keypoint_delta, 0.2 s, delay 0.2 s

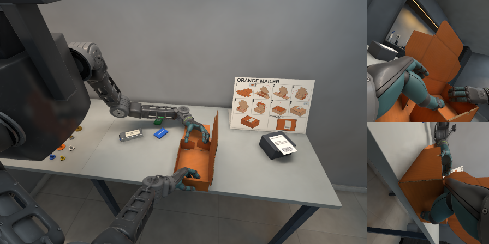R 29 721 413, 72 69 -6, 20 -13 97, 7, tips 18 34 124, 21 55 124, 4 58 124, -13 59 122. L 44 675 627, -14 27 -95, -91 35 23, 74, tips 27 -5 125, 21 -94 126, 4 -95 125, -12 -95 121. Base. Camera 1607, -2 66 75, 100 2 0

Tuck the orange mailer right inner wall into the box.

R500495497499500495502497515t502492501i500501499m500502500r500501499 L498506499495503501504497498t488506499i500500500m500501500r499500500 B500500500
